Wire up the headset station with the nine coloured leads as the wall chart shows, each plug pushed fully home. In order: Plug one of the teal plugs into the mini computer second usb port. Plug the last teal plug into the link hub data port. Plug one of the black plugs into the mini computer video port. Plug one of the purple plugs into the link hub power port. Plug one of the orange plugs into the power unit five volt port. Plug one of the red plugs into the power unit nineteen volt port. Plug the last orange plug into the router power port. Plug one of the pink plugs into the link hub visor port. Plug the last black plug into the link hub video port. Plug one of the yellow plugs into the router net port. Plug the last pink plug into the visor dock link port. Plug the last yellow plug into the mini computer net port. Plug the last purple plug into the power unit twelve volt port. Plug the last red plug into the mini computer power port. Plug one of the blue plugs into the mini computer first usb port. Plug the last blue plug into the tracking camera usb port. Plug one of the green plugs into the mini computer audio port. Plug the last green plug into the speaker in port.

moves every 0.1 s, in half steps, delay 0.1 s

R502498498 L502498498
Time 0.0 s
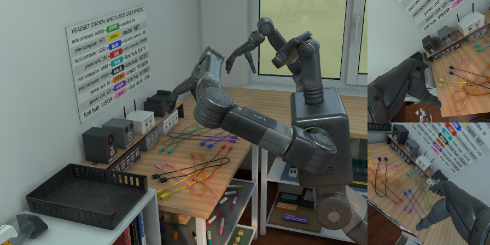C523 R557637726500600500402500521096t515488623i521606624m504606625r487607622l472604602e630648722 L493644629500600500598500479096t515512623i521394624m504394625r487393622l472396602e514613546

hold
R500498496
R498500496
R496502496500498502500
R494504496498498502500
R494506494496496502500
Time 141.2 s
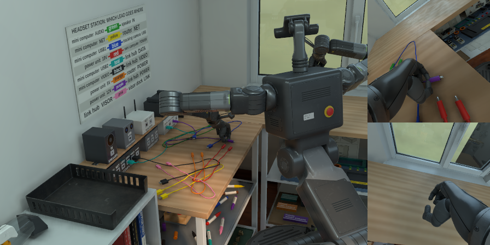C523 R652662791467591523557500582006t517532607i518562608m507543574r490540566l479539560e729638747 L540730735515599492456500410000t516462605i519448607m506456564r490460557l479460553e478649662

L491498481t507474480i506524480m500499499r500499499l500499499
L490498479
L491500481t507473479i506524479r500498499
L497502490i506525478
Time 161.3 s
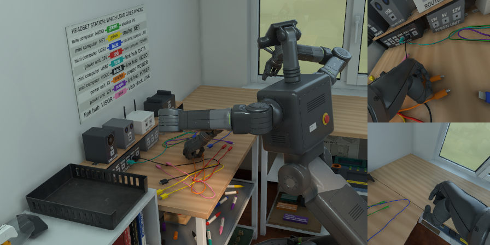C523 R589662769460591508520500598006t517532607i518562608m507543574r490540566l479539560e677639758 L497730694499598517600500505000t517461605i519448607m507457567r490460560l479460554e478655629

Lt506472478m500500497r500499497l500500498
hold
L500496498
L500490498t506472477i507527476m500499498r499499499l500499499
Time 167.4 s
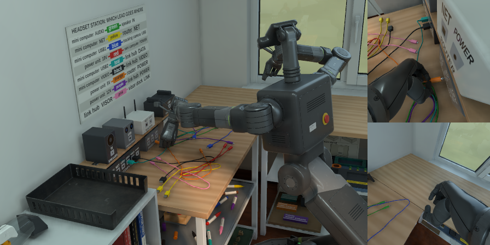C523 R589662769460591508520500598006t517532607i518562608m507543574r490540566l479539560e677639758 L459727728470589534522472593000t515463607i519448608m507456570r490459563l478460557e497663662

Lt503491495i501508495r500500499
Lt502492496i498507496
Lt502495497i497504497
hold
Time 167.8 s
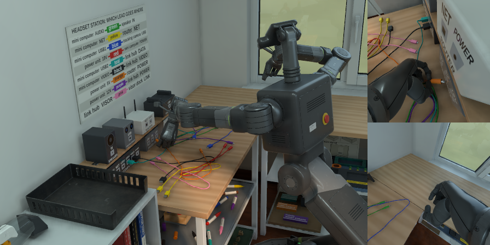C523 R589662769460591508520500598006t517532607i518562608m507543574r490540566l479539560e677639758 L459727728470589534522472593000t515463607i520449608m507456570r490459562l478460557e497663662

hold
Lt502494497i501506497
Lt502493497m500500499l500500499
hold
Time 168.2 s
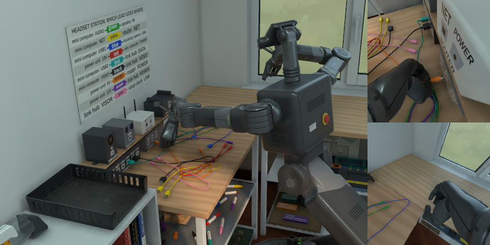C523 R589662769460591508520500598006t517532607i518562608m507543574r490540566l479539560e677639758 L459727728470589534522472593000t516463607i519448608m507456570r490459562l478460557e497663662

L498496496t503491496i502507496r500500499
L496494496
L496494496t503490495i501508495m500500498r500499498l501500499
L496496498
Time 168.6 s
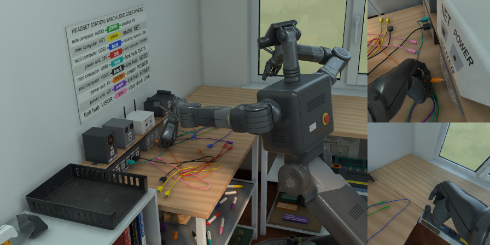C523 R589662769460591508520500598006t517532607i518562608m507543574r490540566l479539560e677639758 L459727728470589534522472593000t516462607i523449608m507456569r490459561l478460556e497663662

L494498500t502495497i497504497m500500499
L492498499m500500501r500500501
L492498501
L492498501
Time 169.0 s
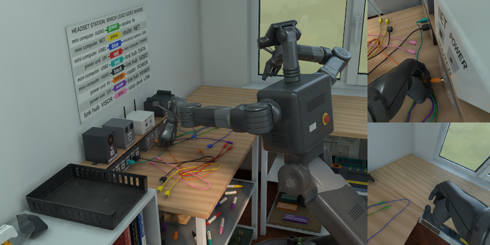C523 R589662769460591508520500598006t517532607i518562608m507543574r490540566l479539560e677639758 L458727728470589534522472593000t515463607i520448608m507456568r490459561l479460555e498663663

L494494502m500500501l500500501
L496488498500498500500t503494497i501506496r500501501
L500482498i501507496
L500478498500498500500t503493497
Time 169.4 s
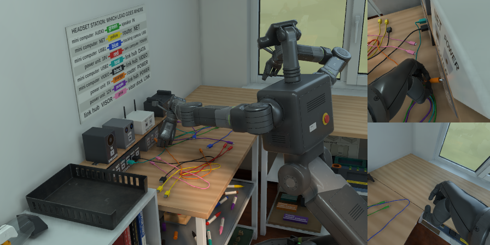C523 R589662769460591508520500598006t517532607i518562608m507543574r490540566l479539560e677639758 L457726729469589534522472593000t515463607i519448608m507456569r490459561l479460556e498662663

L500478498500498502500t503492496i501508495
L500478498
L500484498500498502500t504491496i502509495
L498490498t504490495i502509494
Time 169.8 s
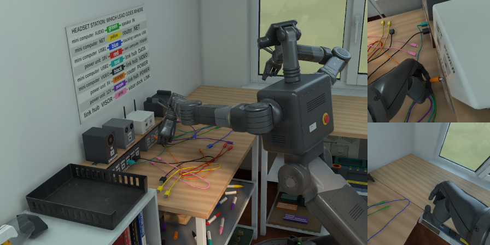C523 R589662769460591508520500598006t517532607i518562608m507543574r490540566l479539560e677639758 L457722729468589533521473594000t515462606i519448608m507456569r490460562l478460556e498660663

hold
Lt503489494i502510493r500499499
Li503511493m500500498r500499498l500500499
Li502512492l500499498
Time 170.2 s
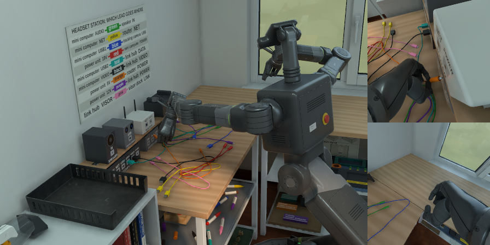C523 R589662769460591508520500598006t517532607i518562608m507543574r490540566l479539560e677639758 L457721729468589533521473594000t515462606i519448609m507456569r490459562l478460556e498660664

Lt504488494m500500497r500499498
L502498496t504487493i503513491r500499498l501499498
L506498494m500499498r500499498
L509498493t504486492m500499498r500499498l500500498
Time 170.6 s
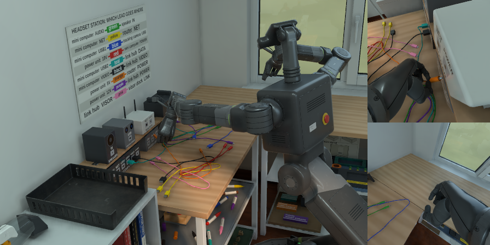C523 R589662769460591508520500598006t517532607i518562608m507543574r490540566l479539560e677639758 L457721729468589533521473594000t515462606i519448608m507456566r490458559l479459553e497660663

L513496493
L513496493t503489494i502511493l500500499
hold
hold
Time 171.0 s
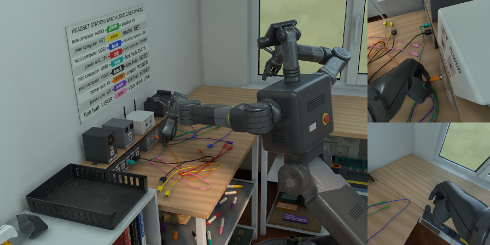C523 R589662769460591508520500598006t517532607i518562608m507543574r490540566l479539560e677639758 L459721728468589533521473594000t515462607i519448609m507455565r490457558l478459552e496660662

Lt503490495i501510494m500500501r500501500l500500501
Lt503494497i501507496r500501501
Lt502495498i500505497m500501503r500501502l500501502
hold
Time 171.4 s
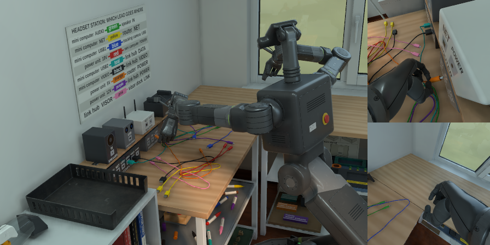C523 R589662769460591508520500598006t517532607i518562608m507543574r490540566l479539560e677639758 L459721728468589533521473594000t516462607i521448609m507455565r490458558l478459553e496660662

L500504496t502494497i499506496m500501503r500501502l501501502
L502510496500498500500
L502514496500498498500t503492496i502508495
L502514498500498498500
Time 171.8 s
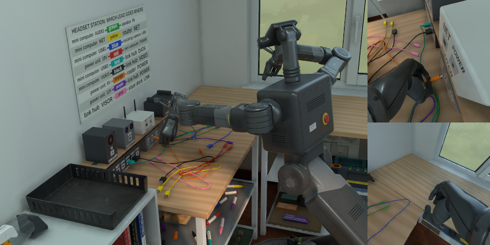C523 R589662769460591508520500598006t517532607i518562608m507543574r490540566l479539560e677639758 L460722728467589533520473594000t516462607i519448609m507457568r490459560l479460555e497661662

L500514498500498498500t503491495i502509494m499499499
L500512498
L500508498t502490494i500510493m500500498r499499499l500499499
hold
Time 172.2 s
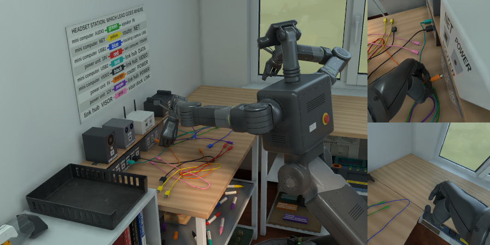C523 R589662769460591508520500598006t517532607i518562608m507543574r490540566l479539560e677639758 L460726728468589532519473594000t517463607i519448609m506456568r490459560l479460555e498662663

Lt502488494i502511493m500500499r500499498
hold
Lt502487493i501512492m500499499l500500499
hold
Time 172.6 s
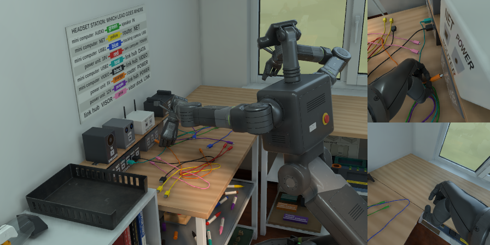C523 R589662769460591508520500598006t517532607i518562608m507543574r490540566l479539560e677639758 L460726728468589532519473594000t517462607i520448609m506456566r490458559l478459554e498663663

Lt502486492i502513491m500500498r500500499
hold
Lt503485491i503514490r499499498l500499499
L502496498
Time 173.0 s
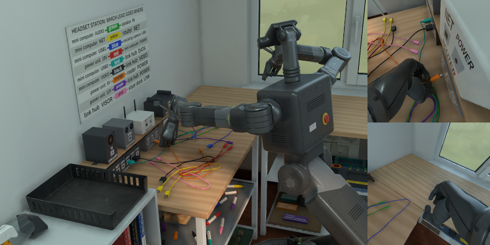C523 R589662769460591508520500598006t517532607i518562608m507543574r490540566l479539560e677639758 L460726728468589532519473594000t516462607i519448609m506456564r490458558l478459553e498662663

Lt503484490i503515489m500499499l500499498
hold
hold
L513496487498506498500
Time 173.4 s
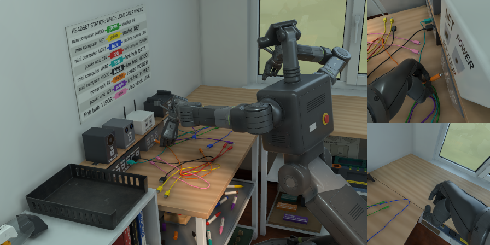C523 R589662769460591508520500598006t517532607i518562608m507543574r490540566l479539560e677639758 L460726728468589532519473594000t516462607i519448609m506455564r490457556l478458551e498662663

L524494478494512498500
L527492466490520495500
L523490462486526495500t504483489i504516487m500500499r500500499
L517492459482530495500t504480487i504519485
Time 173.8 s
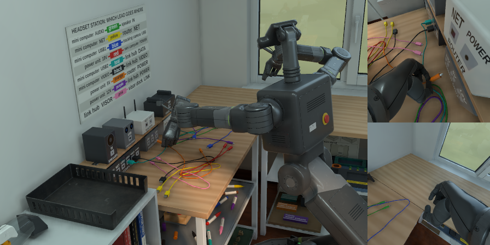C523 R589662769460591508520500598006t517532607i518562608m507543574r490540566l479539560e677639758 L464725724473591531527476593000t516462607i519448609m506455563r490457556l478458551e492661656

L515494461480532495500t504480486
L511494459480534495500i505519484m500500501r500500501l501500501
L509494459480534497500t504479485i505520483
L505496456480534499500m500501502l501501501
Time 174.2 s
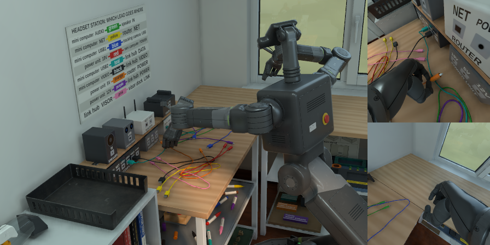C523 R589662769460591508520500598006t517532607i518562608m507543574r490540566l479539560e677639758 L467724716483596524547487587000t516462607i519448609m506455563r490457556l478458551e487659650

L503498456480534499500t504478485i505521483r500500501
L497500456482530499500t504478484i505521482
L493504459484524501500t505477484
L484510475490516501500t504478485i505521483m500499499r500500499
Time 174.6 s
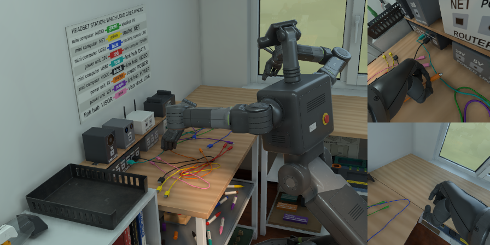C523 R589662769460591508520500598006t517532607i518562608m507543574r490540566l479539560e677639758 L468724707488598514565497576000t516461607i519448609m506456564r490457558l478459552e484657644

L481514493t504482489i504517487m500499498r500499498l500499499
L484520501498502500500t503485491i503515489
L494520502
L500516498
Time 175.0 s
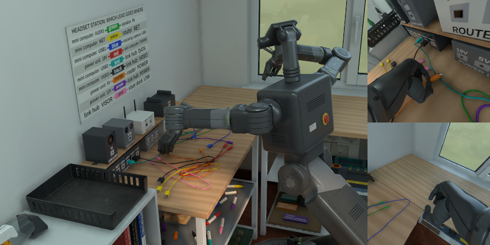C523 R589662769460591508520500598006t517532607i518562608m507543574r490540566l479539560e677639758 L465728705488599511569500572000t517462607i519448609m506455563r490457556l478458551e484659644

L502508498
Lt502490493i502509492m500501503r500501502l500501501
Lt501499498i500498497m500502507r500503504l501501503
Lt501506501i499490499m500501507r500502506l501503506
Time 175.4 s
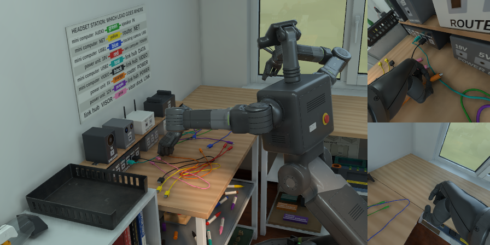C523 R589662769460591508520500598006t517532607i518562608m507543574r490540566l479539560e677639758 L465730705488599511569500572000t517462606i519448609m506456564r490457557l478459551e484659644

Lt501508502i499490500l501502507
Lt501508501i499491501m500500502r500500503
Lt500503499i499497500m500500502r500500502
Lm500500504r500500502l500500502
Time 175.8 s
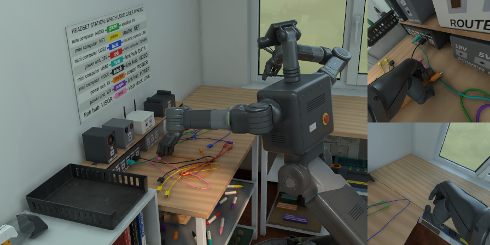C523 R589662769460591508520500598006t517532607i518562608m507543574r490540566l479539560e677639758 L465730705488599511569500572006t518468607i518438608m506456570r490459562l479461558e484659644

Lr500500502l500500501
Lr500500502
hold
Lr500501501
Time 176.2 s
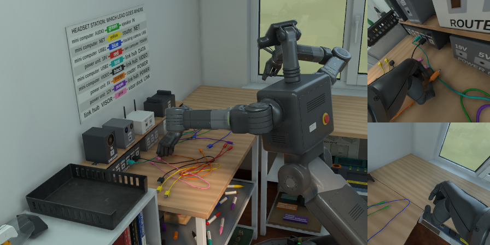C523 R589662769460591508520500598006t517532607i518562608m507543574r490540566l479539560e677639758 L465730705488599511569500572007t518469606i518437608m506456574r490459565l478461560e484659644

Lr500501501
hold
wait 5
L500498500500484500500
L500498500500470500500
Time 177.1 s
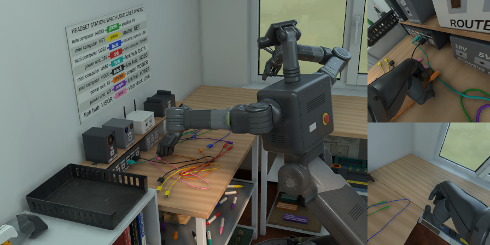C523 R589662769460591508520500598006t517532607i518562608m507543574r490540566l479539560e677639758 L465730705487599511567500574007t518469606i518437608m506456574r490460566l478461560e484660645

L502500502500462500500
L502500502500462500500
L502498502500460500500e523504538
L502498502500462500500e523494536
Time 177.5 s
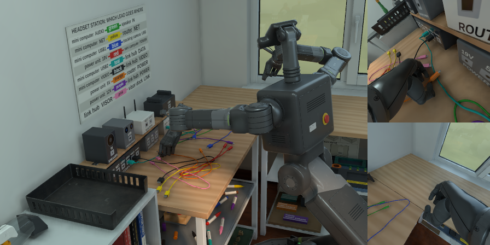C523 R589662769460591508521500598006t517532607i518562608m507543574r490540566l479539560e677639758 L465730706485599507545501589007t518469606i518437608m506456574r490460566l479461560e488662651

L500496500502476500500
L500498498
L500498496500498500500
L500498498t500498500i500503500
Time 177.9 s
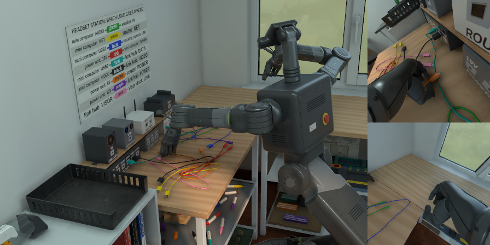C523 R589662769460591508520500598006t517532607i518562608m507543574r490540566l479539560e677639758 L465730706484599506535500594007t518469606i518437608m506456574r490460566l479461560e490661654

Lt500497499i500503499
Lt501490496i502509496m500500498r500499498l500499498
Lt500499500i500501500m500500501r500499500l501500500
Lt500494497i501507497m500500499r500500498l501500499
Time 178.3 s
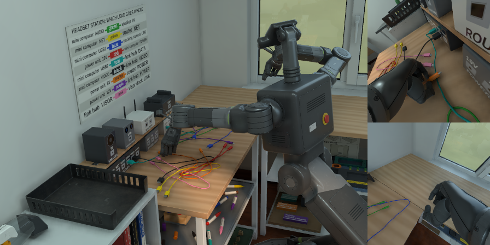C523 R589662769460591508520500598006t517532607i518562608m507543574r490540566l479539560e677639758 L465730706484599505535500594000t518463604i519443606m506456573r490459565l479461559e490661654

Lt501494497i501507497m500500497r500500497l501500497
Lt500503502i500498502m500500501r500501501l500500501
L496498500i499495503r500500502
L494498500t500499501i500501501m500500502l500500502
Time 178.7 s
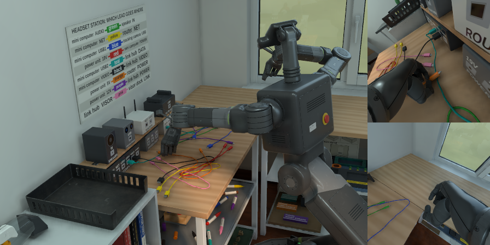C523 R589662769460591508520500598006t517532607i518562608m507543574r490540566l479539560e677639758 L465730707484599505535500594000t518464605i519442607m507457573r490460565l479461559e490661654

L494498500t500495498i501506498m500500499r500500499l500500499
Lt500493497i501507497m500500497r500500497l500500498
Lt500498499i500502499m500500501r499500500l501500500
Lt501488493i502511493m500500499r500500499l500500499
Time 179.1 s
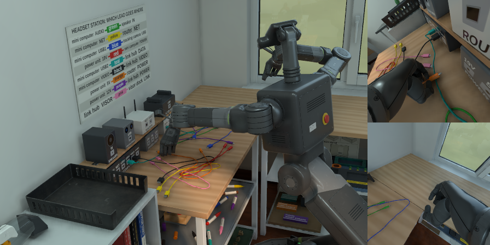C523 R589662769460591508520500598006t517532607i518562608m507543574r490540566l479539560e677639758 L464730707484599505535500594000t518462605i519445607m507457572r490460564l479461558e491661654

Lt503479486i504519486m500500497r500499498l500499498
Lt504475482i505522482m500500497r500500497l501500497
Li504522483m500500497r500500497l501499498
Lt504476482i505523482m500500497r500500497l501499498
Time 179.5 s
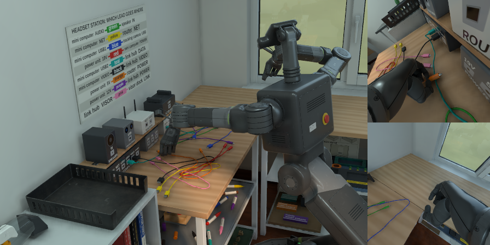C523 R589662769460591508520500598006t517532607i518562608m507543574r490540566l479539560e677639758 L464730707484599505535500594000t518460604i519446606m507457570r490460562l479460556e491661654

Lt505475481m500500497l500500498
Lt505474480i506524481m500500497r500499497l500500498
Lt505473479i506525480m500500497l500500498
Lt505474479i506524480m500500497r500499497l500499498
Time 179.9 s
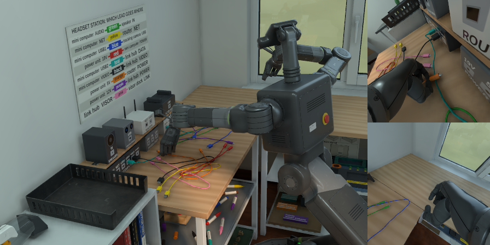C523 R589662769460591508520500598006t517532607i518562608m507543574r490540566l479539560e677639758 L464730707484599505535500594000t517459605i519446607m507456566r490459559l479460553e491661654

Lt505476481i506523482m500499498l500499498
Lt505478483i505522484
L500498496t504481487i504518488m500499501r500500501l500500501
Lt502493495i502507495m500501505l500500503
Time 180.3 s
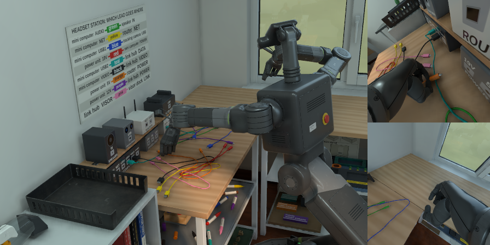C523 R589662769460591508520500598006t517532607i518562608m507543574r490540566l479539560e677639758 L464730707484599505535500594000t517460606i519446607m507456564r490458557l478459552e490661654

Lt501506502i499495500m499499507r500501506l501503505
Lt501508501i499492501m499500506l501502506
Lt500509501i497491501m500500506
Lt500506500m500501504r500500502
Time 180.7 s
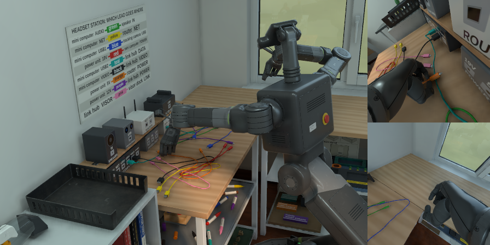C523 R589662769460591508520500598006t517532607i518562608m507543574r490540566l479539560e677639758 L464730707484599505535500594002t518465607i519440608m506456571r490460562l479461557e490661654

Lt500502500i500499500m500500502r500500502l500500502
Li500501500m500500501r500500502l500500501
Lt500499500r500500502
hold
hold
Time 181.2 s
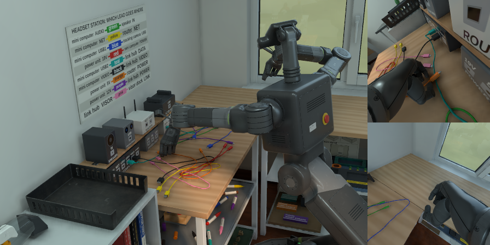C523 R589662769460591508520500598006t517532607i518562608m507543574r490540566l479539560e677639758 L464730707484599505535500594007t518469607i518437608m506456574r490460565l479461560e490661654

hold
hold
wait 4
L502498500502488504500
L502498502503474510500
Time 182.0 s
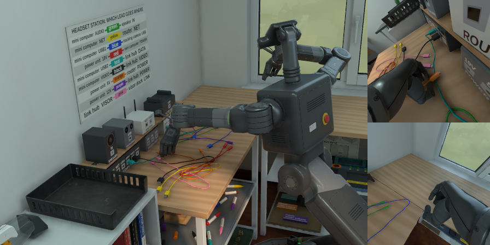C523 R589662769460591508520500598006t517532607i518562608m507543574r490540566l479539560e677639758 L464730707483598505533500595006t518468607i518438608m506456574r490460566l479461560e491661655

L504500502503466512500
L502500502503466512500
L502498500503478508500
L500498498502490504500
